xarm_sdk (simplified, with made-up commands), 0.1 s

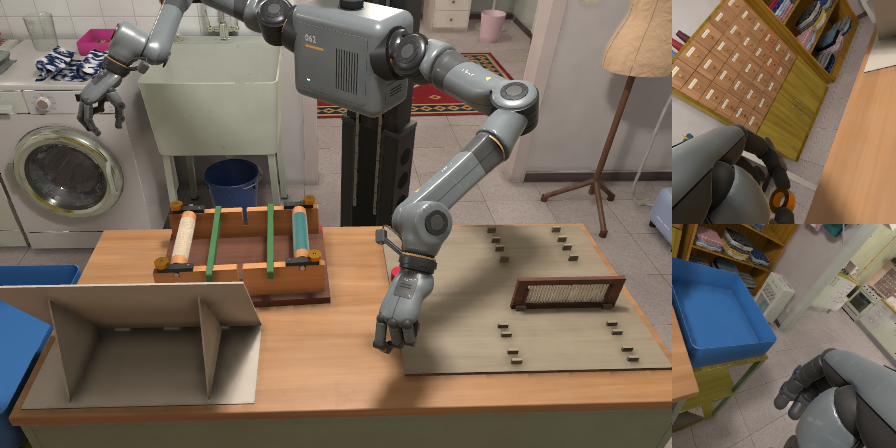R 562 -380 221, 0 0 -100, 95 -30 0, 37, tips 17 20 123, 26 74 125, 6 74 124, -13 40 66. L 625 530 102, 4 19 -98, -99 -12 -6, 8, tips 17 -29 108, 25 -61 109, 6 -45 64, -14 -43 56. Base. Camera 1204 821 839, -64 -48 -60, -60 80 1
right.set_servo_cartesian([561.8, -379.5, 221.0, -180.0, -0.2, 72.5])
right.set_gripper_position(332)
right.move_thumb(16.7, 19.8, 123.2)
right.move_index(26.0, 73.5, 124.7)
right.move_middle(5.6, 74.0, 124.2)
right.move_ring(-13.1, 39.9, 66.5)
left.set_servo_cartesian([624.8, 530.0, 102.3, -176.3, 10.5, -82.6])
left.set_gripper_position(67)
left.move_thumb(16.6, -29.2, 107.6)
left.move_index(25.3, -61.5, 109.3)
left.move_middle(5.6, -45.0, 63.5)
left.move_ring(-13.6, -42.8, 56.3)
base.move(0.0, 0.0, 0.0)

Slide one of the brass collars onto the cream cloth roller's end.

right.set_servo_cartesian([562.5, -379.3, 220.8, -180.0, -0.2, 72.5])
right.set_gripper_position(336)
right.move_thumb(16.8, 19.4, 123.2)
right.move_index(26.0, 73.5, 124.8)
right.move_middle(5.6, 74.1, 124.2)
right.move_ring(-13.3, 40.1, 65.9)
left.set_servo_cartesian([616.4, 473.3, 119.3, -174.3, 16.9, -86.6])
left.set_gripper_position(0)
left.move_thumb(19.2, -38.3, 104.4)
left.move_index(24.3, -52.2, 104.1)
left.move_middle(5.6, -44.5, 64.0)
left.move_ring(-13.4, -42.6, 56.4)
